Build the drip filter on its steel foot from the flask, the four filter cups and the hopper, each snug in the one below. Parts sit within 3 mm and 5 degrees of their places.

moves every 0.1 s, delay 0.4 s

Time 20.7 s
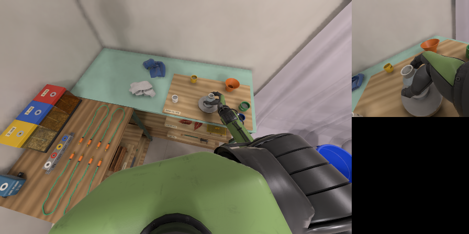C564 R555653359438555556567500574065t515507624i524586625m506587626r490540567e590616244

R454500491499496499500t499500500i500499500m501500500r500500499
R450512489500494499500t500506500i500497500m500497500
R450520491500494499500t500499500i500501500m500500501r500500501
R452525494500494499500
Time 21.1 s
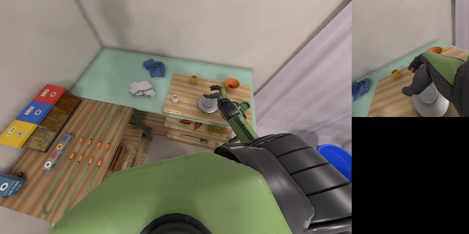C564 R546640359439556556568500573055t515511624i524581625m506582625r490540566e585619245

R456528499500495500500i500501500m500501500
R461528503500496500500
R469525507499497500500
R477520509499498500500
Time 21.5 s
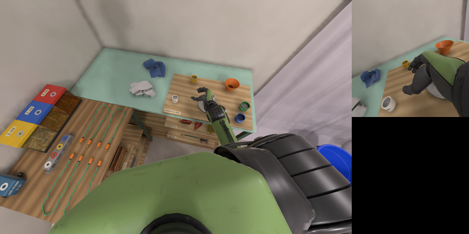C564 R526646355436557551562500578050t515515625i524580625m506580625r490540566e561629240

R485512508500499500500
R492507505500499500500
R497503502
hold
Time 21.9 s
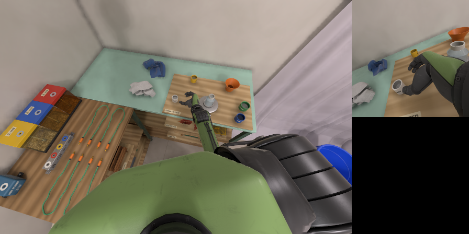C564 R511657357433557547558500582052t515513624i524580625m506580625r490540566e546631242

hold
hold
hold
R495504503
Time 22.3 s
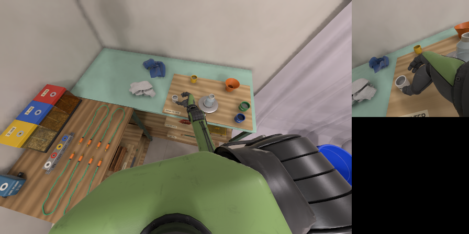C564 R507660358433558546557500582052t515513624i524580625m506581625r490540566e543631244

R490508506500499500500
R486511509500499500500
R485513510500498500500
R487511509
R491507506
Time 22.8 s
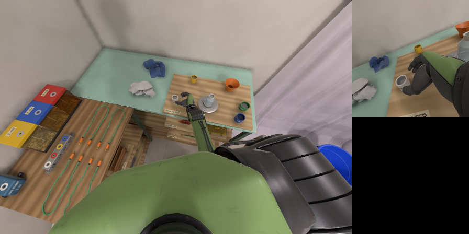C564 R505661360432557546556500583052t515513624i524580625m506581625r490540566e541631245

R495503503
hold
hold
Rt500504500i500496500m500496500
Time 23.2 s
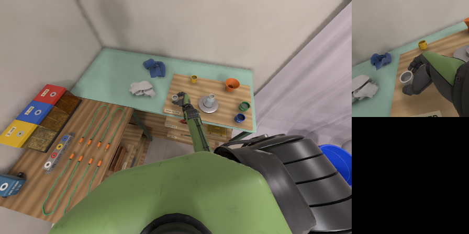C564 R500666363431557545555500584052t515513624i524580625m506581625r490540566e537631250

Rt500512500i500488500m500488500
Rt500508500i500492500m500491500
Ri500498500m500499500r500500499
Rt500509498i499498499m500498499r500500497
Rt501513497i499495499m500495498
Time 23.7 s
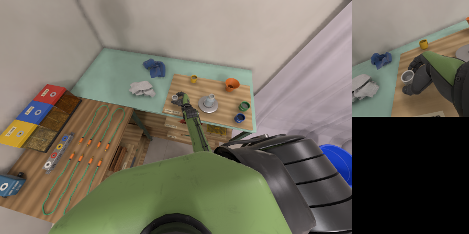C564 R500666363431557545555500584044t515517625i524576625m506576625r490540566e537631250

Rr500500497
Rt501511498i500493499m500492498r500500497
hold
Rr500500497
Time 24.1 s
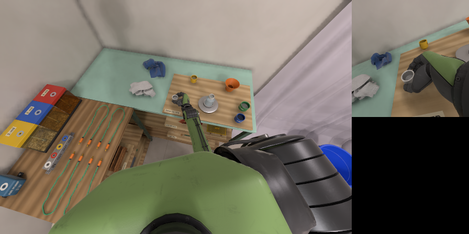C564 R500666363431557545555500584036t515522624i523573625m506574625r490540564e537631250

Rr500501497
R500499500
R502494500i499494499m500494499r500501497
R505487499
R514479497500502500500
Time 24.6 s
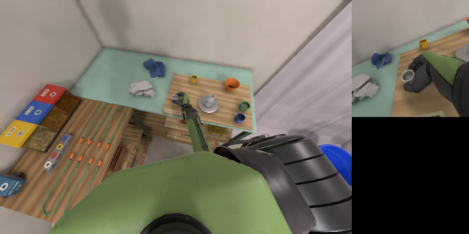C564 R500666363431557545555500584035t515522624i524572625m506573625r490541560e537631250

R523473496500503500500r500501499
R532469495500504500500
R538469494500505500500
R542469494500505500500
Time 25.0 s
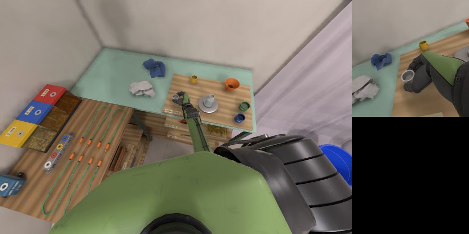C564 R501662363432557545555500583035t515522624i524572625m507573625r490542557e539631249

R543470493500505499500
R544471493500505499500
R544474493500506499500
R544476494500505499500
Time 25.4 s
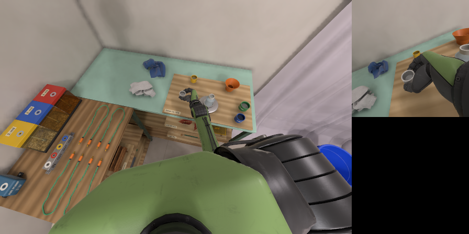C564 R516649361435558549560500580035t515522624i524572625m507573625r490543556e554630246

R544479495501505499500
R542487495
R538496496
R530504497500499500500
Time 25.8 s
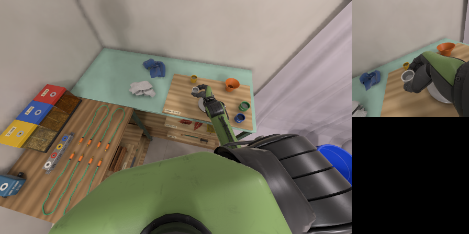C564 R535637358440559554567500575035t515522624i524572625m507573625r490543556e578623246

R521510499500498499500
R512512500500498499500
R505510500
R501505500
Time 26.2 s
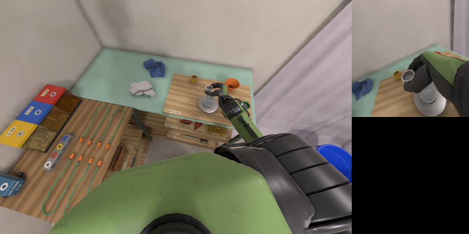C564 R552633356441559556569499573035t515522624i524572625m507573625r490543556e600608246

R500502500500500500500
hold
hold
R500501500
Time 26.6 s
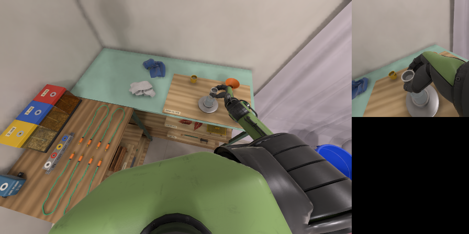C564 R557638356440559554567499575035t515522624i524572625m507573625r490543556e602606245

R500503500499502499500
R499505500498502499500
R499505500499502499500
R500505500
R500505500
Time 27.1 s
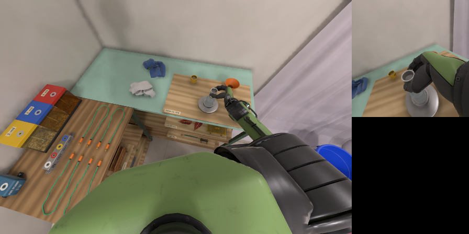C564 R557638356441559554567499574035t515522624i524572625m507573625r490543556e602606245

R500506500500500500500
R500506500m499493498
R500504500
R500502500
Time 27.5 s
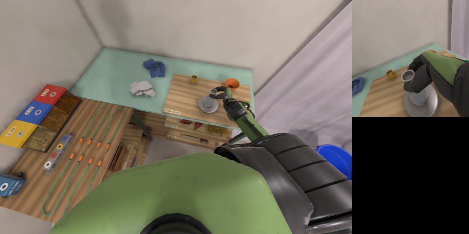C564 R557641356442561555568499573035t515522624i524572625m507573625r490543556e599608245

hold
hold
Rt500506499i500497499m500497499
Rt499500500i500500501m500500501
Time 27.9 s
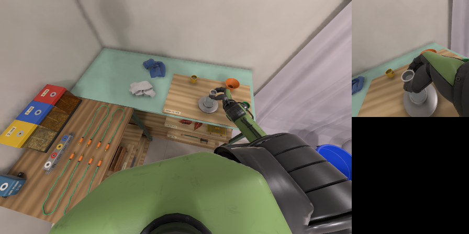C564 R557642356442561554568499573035t515522624i524572625m506573625r490543556e598609245

Rt500499500i500502500m500502500
Rt500497500i500503500m500503500
R500501500500500500500t500496500i500504500m500504500
Rt500494500i500505500m500505500r500499502
Rr500499505
Rt500497500r500497506
Rr500498506
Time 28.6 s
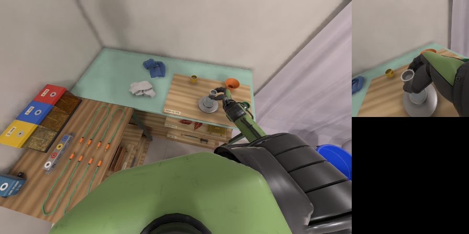C564 R557643356442561554568499573042t516519624i524575625m506576625r490543556e598609244

Rr500499505
hold
hold
R499493501500501500500r500500501
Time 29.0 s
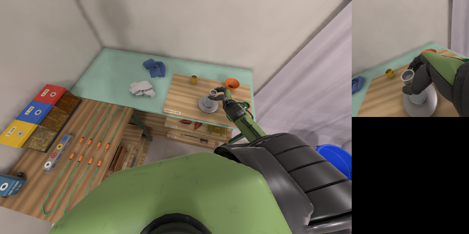C564 R557643356442561554568499573050t515514624i524579625m506579625r490540562e598609244

R497487503500502500500
R492482510500505499500
R487481518499507499500t500496500i500505500m500504500
R483483528497508497500
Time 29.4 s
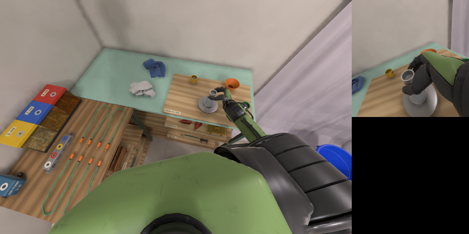C564 R557642356442561555569500573050t515514624i524579625m506579625r490540565e599609245

R482489537495507496500
R485500544493504494500
R491512547491501493500
R495521545492499494500
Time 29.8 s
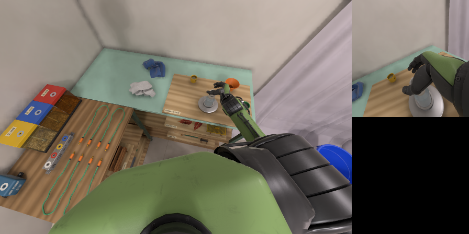C564 R552635364449563558575499566056t515512624i524582625m506582625r490540566e589617252

R496526540493497495500
R497529534495496496500
R496530531497496497500
R496528528498496498500
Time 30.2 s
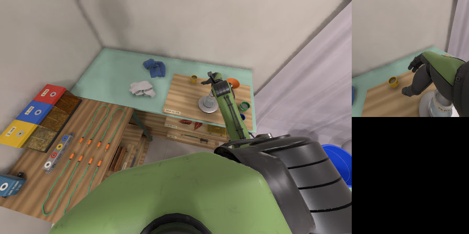C564 R548639382456574552577500564058t515510624i524584625m506583625r490540566e569622271

R495525524499497499500
R495521518500497500500
R495516514
R496510509500498500500
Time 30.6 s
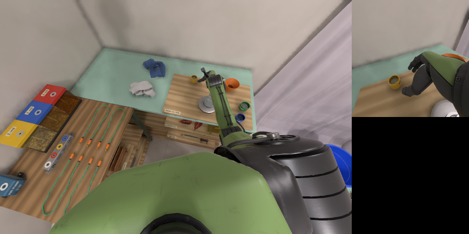C564 R545651396457579544572500569058t515510624i524584625m506583625r490540566e559620284

R497505505
R499502502
hold
hold
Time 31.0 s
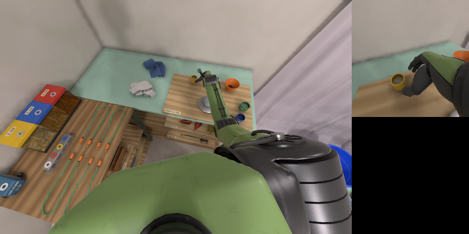C564 R542659403456579543570501571058t515510624i524584625m506583625r490540566e554617290

hold
R500500500
R498502502500499500500
R494506506500498500500
R489510510500497500500
R486512513500497500500
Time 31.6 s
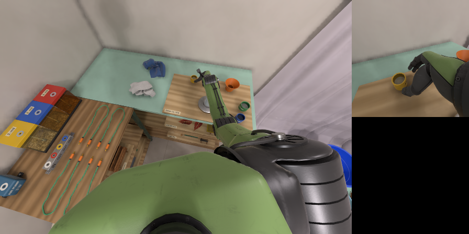C564 R542659403456579543570501572058t515510624i524584625m506583625r490540566e553617291

R487512512500497500500
R491509508
R495505504500499500500
hold
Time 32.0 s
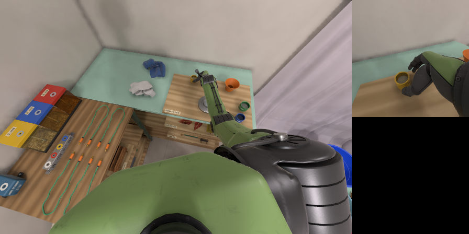C564 R537663407454579541567500574058t515510624i524584625m506583625r490540566e549614296

hold
Rt500505500i500496500m500496500
R500500500t500512500i500488500m500488500
Rt500503500i500499500m500499500
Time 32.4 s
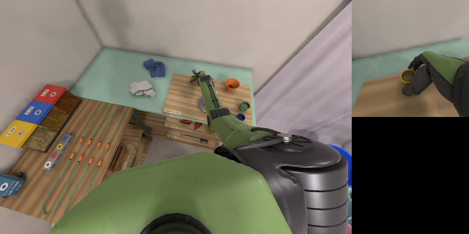C564 R535666409454579540566500575058t515510624i524584625m506583625r490540566e547612299

Rt500507499i499497499m500497499r500500499
Rt499500500i499498500m500498500r500500501
Rt500505499i499494499m500494499r500500499
Rt501509499i500493500m500493499r500500497
Rt501513498i500494499m500494498
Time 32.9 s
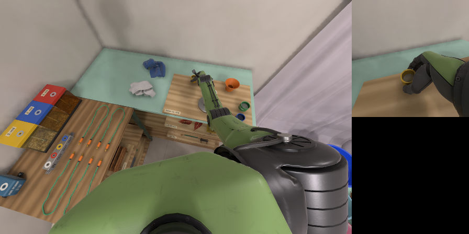C564 R535666409454579540566500575046t515517624i524578626m506578626r490540566e547612299

Rt501513498r500500497
Rt501514498i499494499m500494499r500500497
hold
Rt501513498r500501497
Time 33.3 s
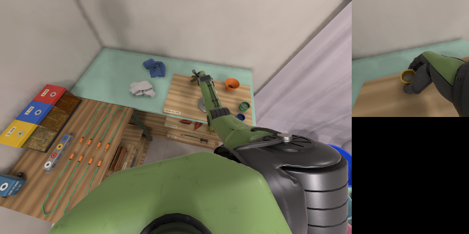C564 R535666409454579540566500575042t515518624i524575625m506575625r490540564e547612299

hold
Rr500501497
R500496499
R500491498
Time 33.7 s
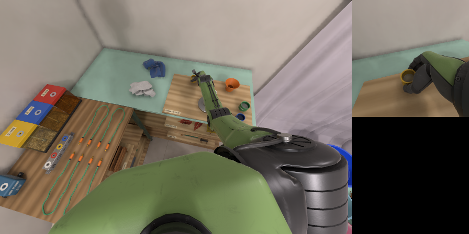C564 R535666409454579540566500575041t515519624i523575625m506575625r490540560e547612299

R502485494500501500500r500501498
R503481490
R505477484500502500500
R506474479500502500500
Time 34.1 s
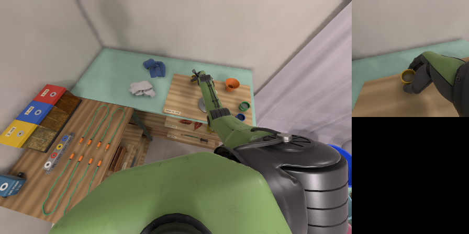C564 R535664409454579540566500575041t515519624i523575625m506575625r490541557e547613298

R508473475500503500500
R508472473500503500500
R509471470500504500500
R511470467500504500500
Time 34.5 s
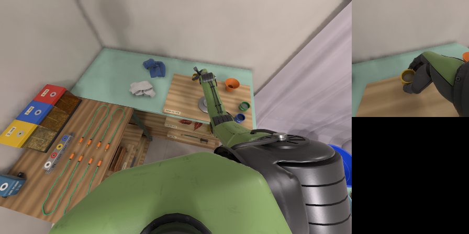C564 R537654402455579541568500573041t515519624i523575625m506575625r490542556e552618290

R512469464500505500500
R513468462500506501500
R514467460500507501500
R516469458500508500500
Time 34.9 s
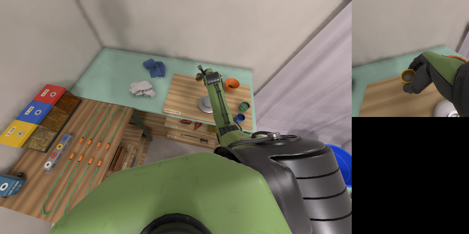C564 R542642390458579544572500569041t515519624i523575625m506575625r490542556e561622280

R517475458500508500500
R518483459500508500500
R516496466500506500500
R513507474
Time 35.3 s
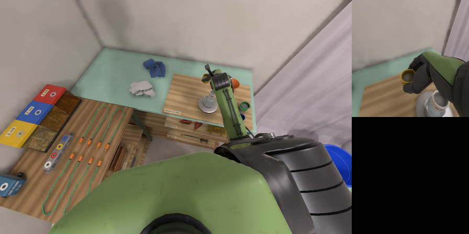C564 R549628373462579548579500562041t515519624i523575625m506575625r490542556e573621270

R508512484
R503511492
R500507498499499500500
R500503500
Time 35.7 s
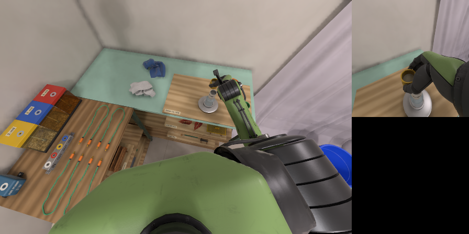C564 R556625358466579552584500555041t515519624i523575625m506575625r490542556e586617260

hold
hold
R500500500
R500502500499499499500
